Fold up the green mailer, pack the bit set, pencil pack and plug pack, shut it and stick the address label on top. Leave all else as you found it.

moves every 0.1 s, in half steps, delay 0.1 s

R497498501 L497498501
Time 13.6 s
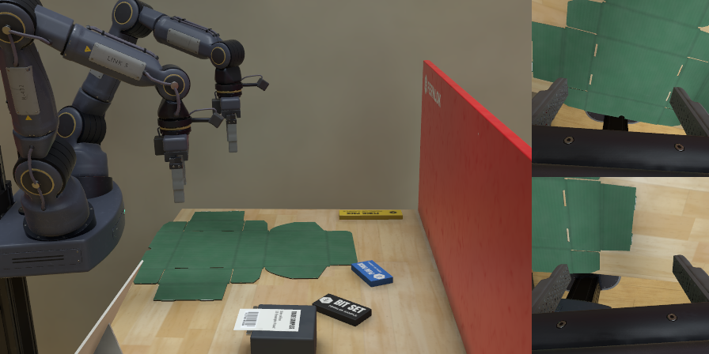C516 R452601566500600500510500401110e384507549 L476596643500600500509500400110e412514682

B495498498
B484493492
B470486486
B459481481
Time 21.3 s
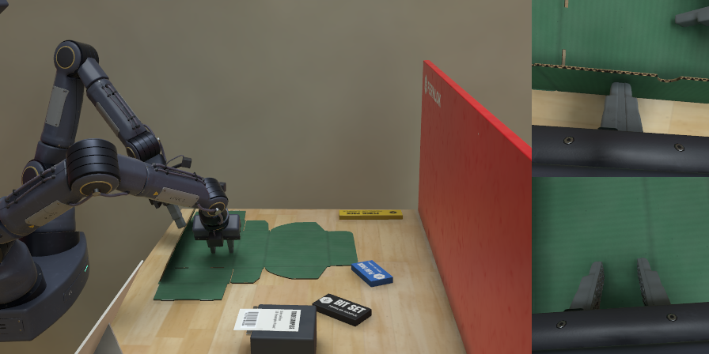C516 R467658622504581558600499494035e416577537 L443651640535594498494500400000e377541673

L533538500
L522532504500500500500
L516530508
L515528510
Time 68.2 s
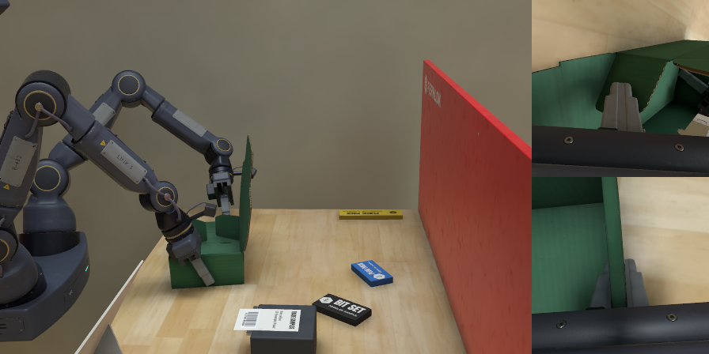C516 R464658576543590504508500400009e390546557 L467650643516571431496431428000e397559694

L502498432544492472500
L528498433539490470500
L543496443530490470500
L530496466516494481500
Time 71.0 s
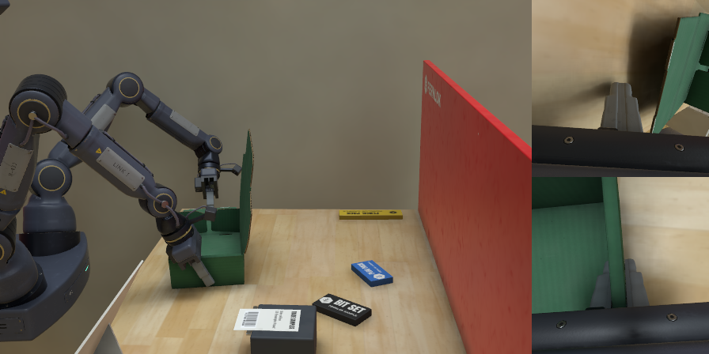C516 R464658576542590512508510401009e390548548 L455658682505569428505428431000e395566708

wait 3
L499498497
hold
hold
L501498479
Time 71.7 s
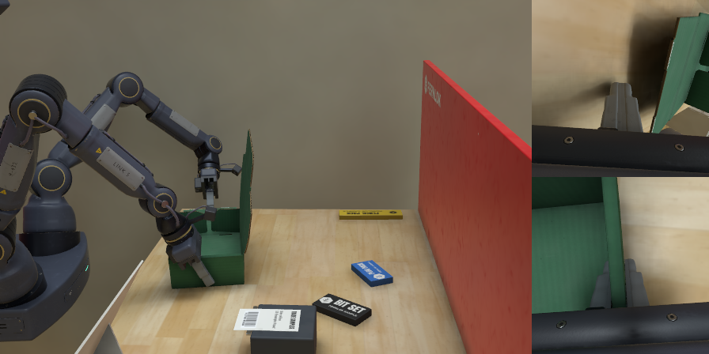C516 R464658576542590512508510401009e390548548 L455658682505569428504428431000e395566707

L502498459
R500504500499500497500 L501494452
R500504500495500497500 L500488458
R500506500488500497500 L502476463
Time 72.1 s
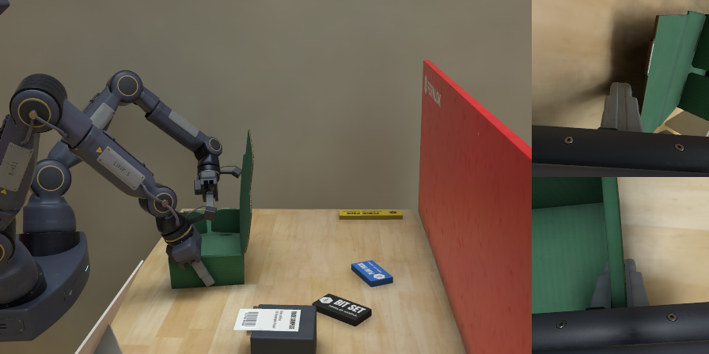C516 R464658576542590509507507400009e390547550 L455656673505569428505428431000e395564705

R500506500484500497500 L501464465500500500510
Re504500529 L502452459
L502446454500500500535
R500504500501498498500 L502444450
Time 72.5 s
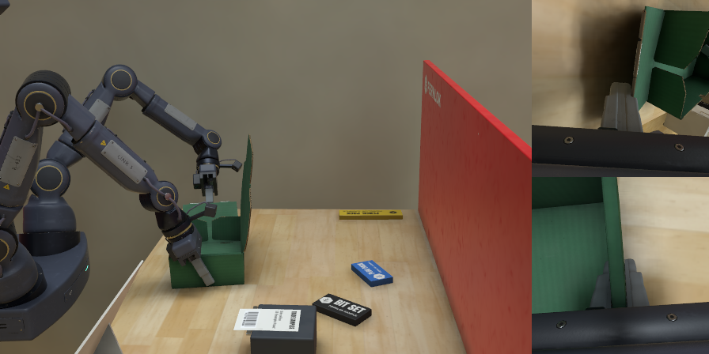C516 R464658575543590503507500400009e390547556 L456647666505570428505428431011e391559701

R499504502 L503444444500500500540
L503454437500500500539
L502464436
L502470435
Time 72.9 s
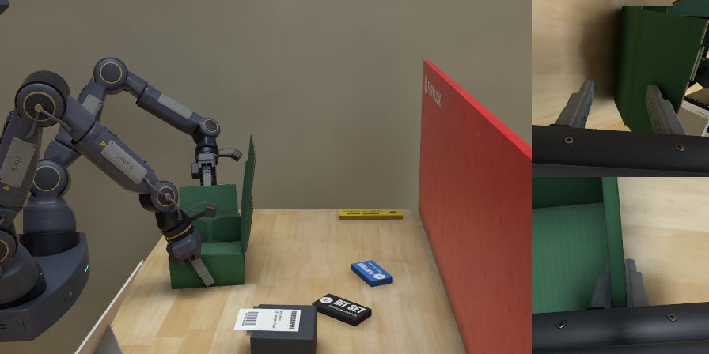C516 R464658576543590504508500400009e390547555 L457638653505570428505428430065e388554696

L503476439
L502488463
hold
R500504500499500497500 L498498499
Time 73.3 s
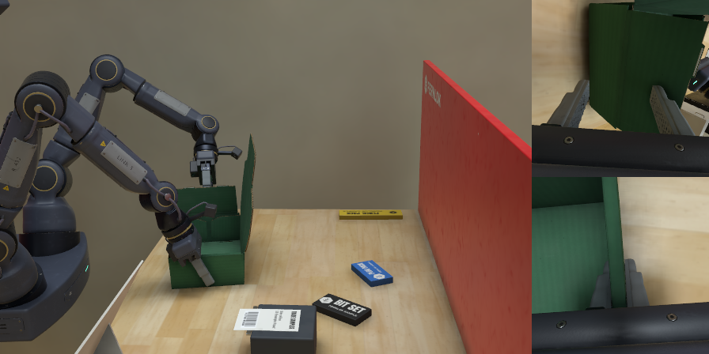C516 R464658576543590504508500400009e390547555 L457635645505570428505428430065e388552693

hold
L498498499
L500500496501500498500
L501502474514498493500
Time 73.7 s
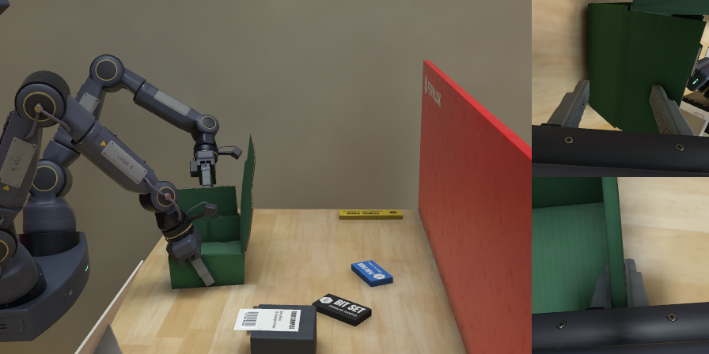C516 R464658576543590504508500400009e390547556 L457635645505570428504428430065e388552693

L505506453526498488500
L504514446532498484500
L504526451534496485500
L502534459534496485500
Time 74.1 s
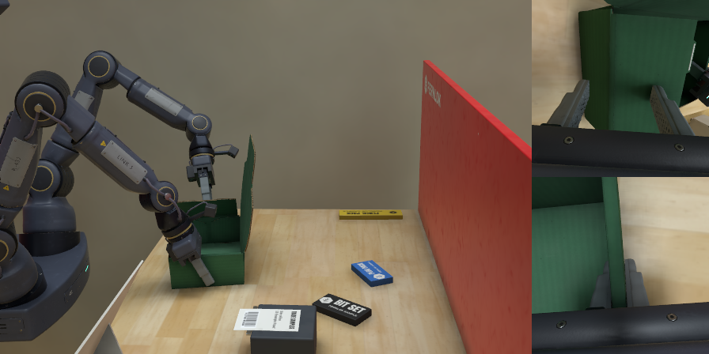C516 R464658576543590504508500400009e390547556 L459638635515583446500445416065e386548685

L502538468532496484500
L506544483535494479500
L512546499541490475500e498486417
L514542518546486473500e489484388
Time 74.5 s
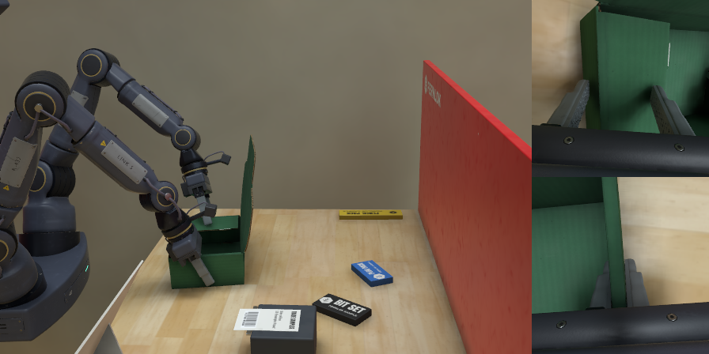C516 R464658576543590503508500400009e390547556 L461648631532591474498473404065e386545671

L510536529550482475485e484492371
L506530529542484482500
L503526521527488491460
L500518513515492496460
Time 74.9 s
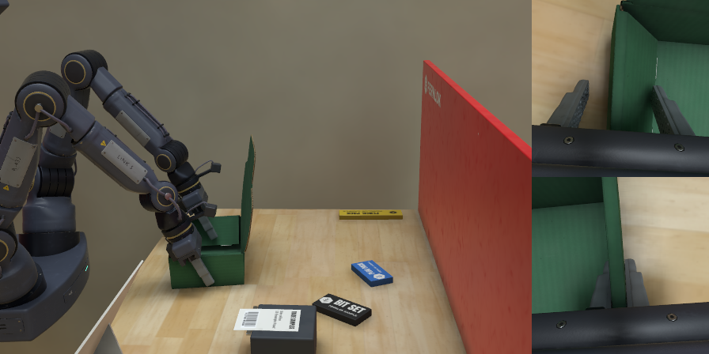C516 R464658576543590503507500400009e390547556 L462654636544590501506498400065e384545648

L497508505507498499460
hold
L498500504500500500460
L498498504500498500460
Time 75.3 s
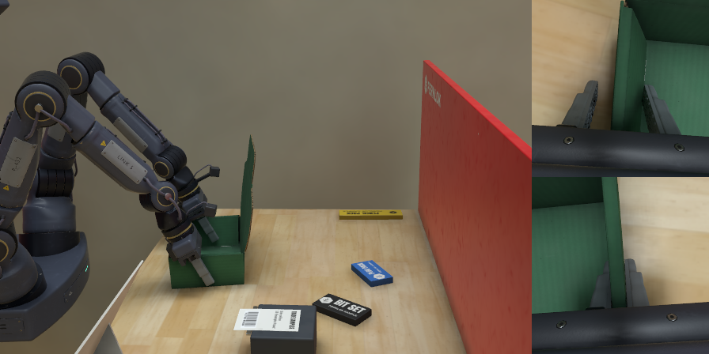C516 R464658576543590504508500400009e390547556 L462655635544590502506499400033e383545645

L499500506502498501467
hold
hold
hold
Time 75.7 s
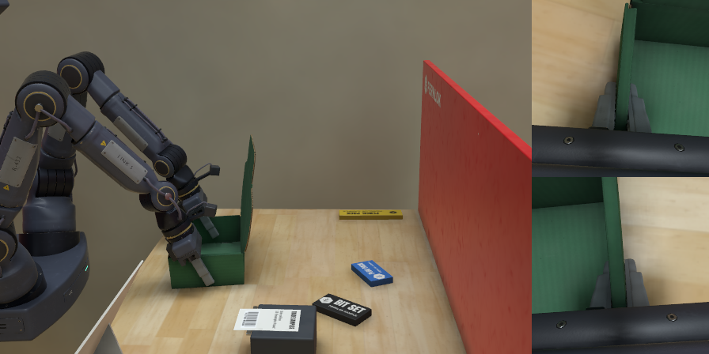C516 R464658576543590503508500400009e390547556 L462654637544590503507500400009e383545645

R500506500501500498508 L496510498499500502497
L496518498
R500508500 L496524498
R500510500 L496532498500500504500
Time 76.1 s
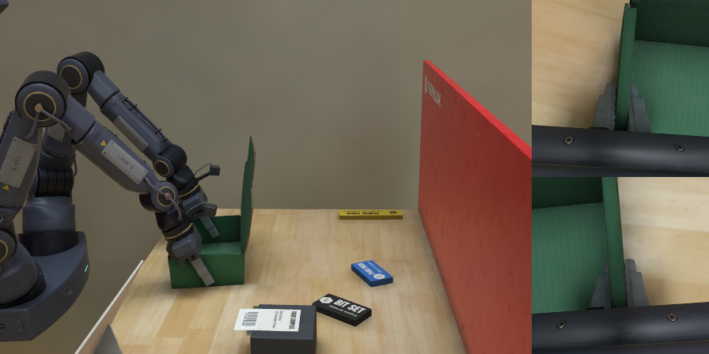C516 R464658576542590503507500400009e390547556 L462655637544590503507500400009e384545645

L496538498
R500512500 L496542498499500502508
L504536500501498489500
L512506499500500476500
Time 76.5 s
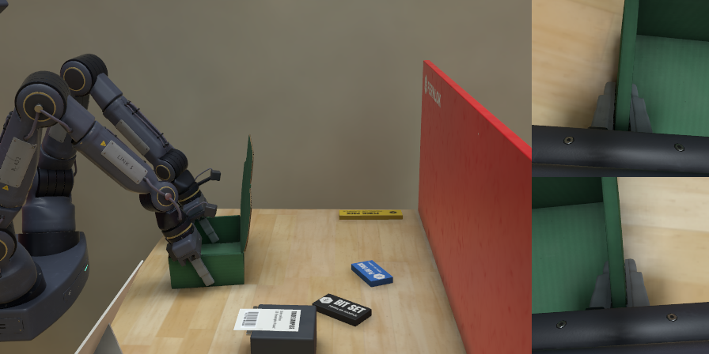C516 R464658576542591503507500400009e390547556 L462658636545589503507500400010e385547643

L505510498501500489500
L495518497498500508500
L492520498499500511500
hold
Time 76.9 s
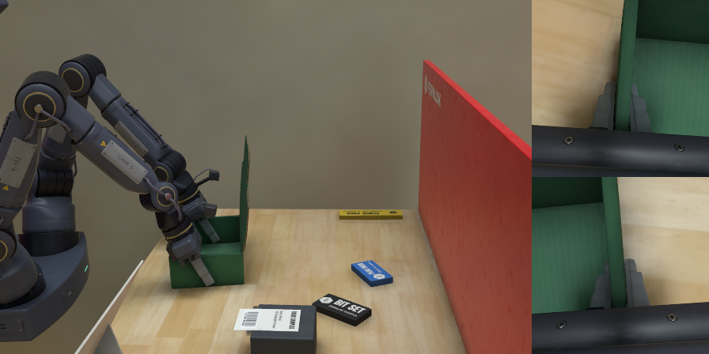C516 R464658576542591503507500400009e390547556 L462658636544590503507500400009e385547644

hold
R501506498499500497525 L499510497500498500524
R501502498 L499504497
R500496500 L499496497498500499500
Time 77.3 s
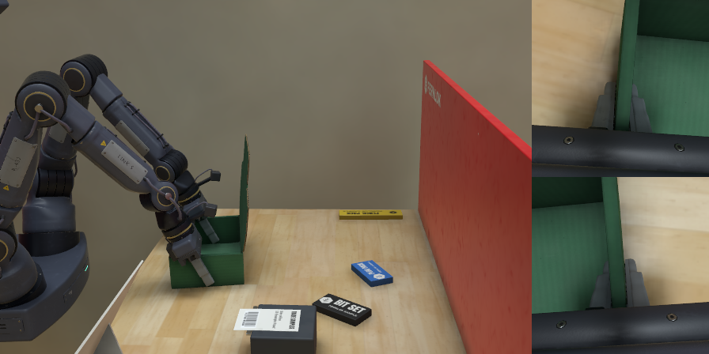C516 R464658576542591503507500400016e390547556 L462658636543590504507500400009e385547644

R498486499501500498500 L496484498
R489450499500500504500 L482448500498500508500
R477414498499500515500 L464412501498500517500
R470402497499500520500 L457400502499500521500
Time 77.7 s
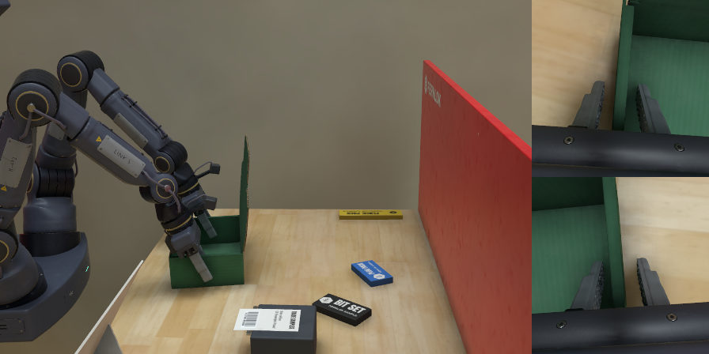C516 R461648575537593503507500400034e383544550 L458647636538593502507500400033e379542651

R474410490499504520540 L454408504499500526500
R490434464501522516540 L440436518498506546500
R507462435502544510540 L433464528497512561500
R520484412501556507540 L457484520497510543500
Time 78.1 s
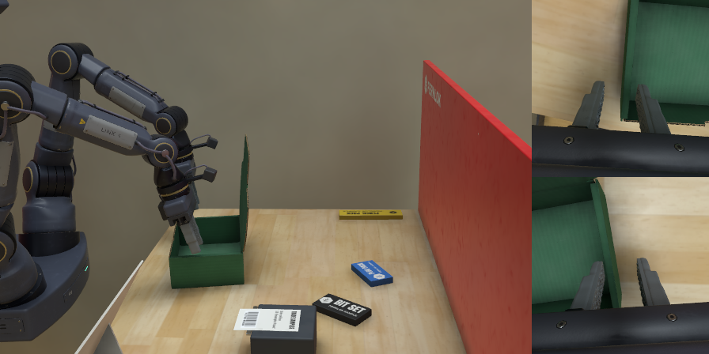C516 R460634565526597497485501401054e377542546 L445633640504600500502500400033e375540662

R525492401502562505539
R524496399502564505500
R524496399500566504500 L497500501
R524496399500564504500 L497500501
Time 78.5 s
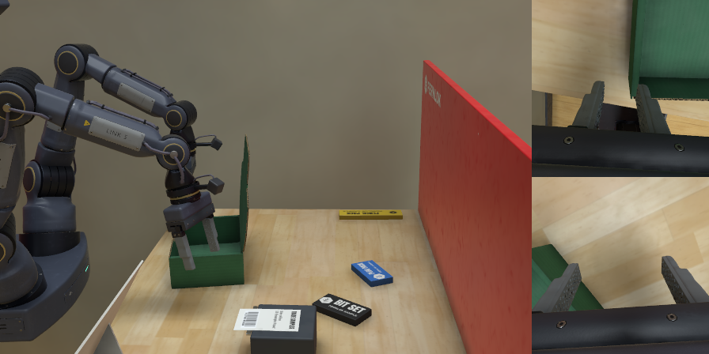C516 R465633545519597488445501416086e382544546 L444633640501600500501500400033e376540662

R523498407501560503500
R513498444499536502500
R504498482500512500500
R498498499
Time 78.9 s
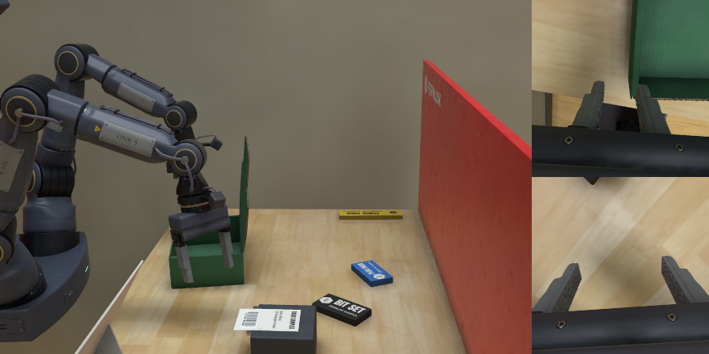C516 R469633532513598484423500436086e388547546 L444633640500600500501500400033e376540662

hold
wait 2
L499500502
L498502504
hold
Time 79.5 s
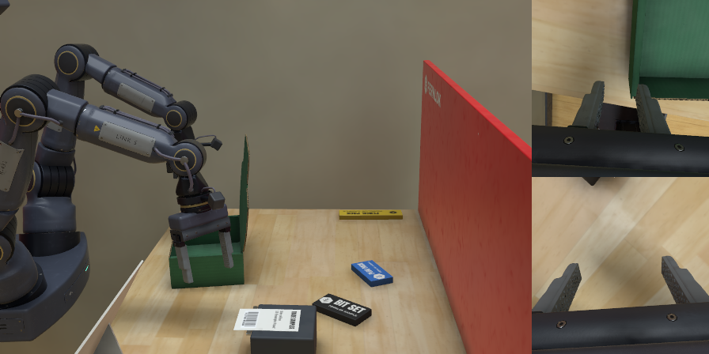C516 R468633532513598484424500435086e387547546 L444633641500600500501500400033e377540662

hold
hold
B504498504
B515492515
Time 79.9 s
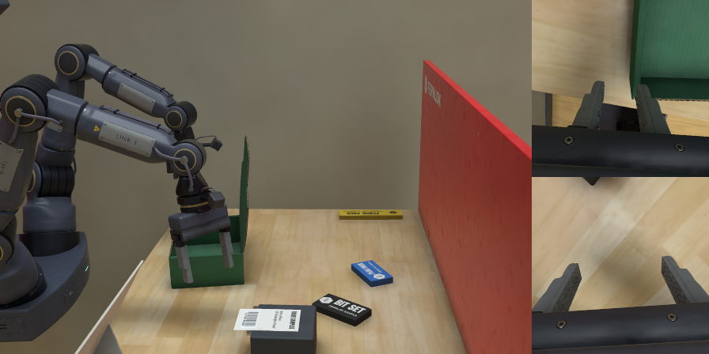C516 R470632533514598485424500435086e388547546 L445633641501600500502500400033e377540662

B528485528
B537480537
B537480537
B529485528
